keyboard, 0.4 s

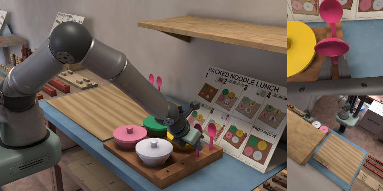R 176 568 979, 52 75 41, 62 0 -78, 9. Base. Camera 650, -1 36 93, 100 2 0

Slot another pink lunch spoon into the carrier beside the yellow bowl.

> f17 w1 x9
